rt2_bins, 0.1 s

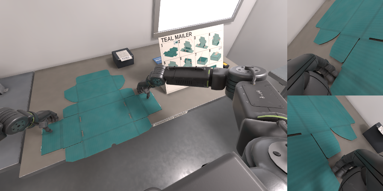R 571 -233 15, -7 -3 -100, 94 34 -8, 45, tips 13 11 104, 18 69 106, 3 68 106, -10 68 102, -23 70 91. L 569 229 15, -8 2 -100, -94 33 8, 45, tips 13 -12 104, 18 -70 105, 3 -68 106, -10 -68 102, -23 -70 92. Base. Camera 126 -32 570, 60 -27 -76, -41 -91 0

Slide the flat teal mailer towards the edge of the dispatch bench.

0 115 128 128 129 128 126 115 128 128 128 128 128 128 128 128 128 128 128 128 128 128 128 115 128 129 128 128 128 115 128 128 128 128 129 128 128 128 128 128 128 128 128 128 128 128 128 128
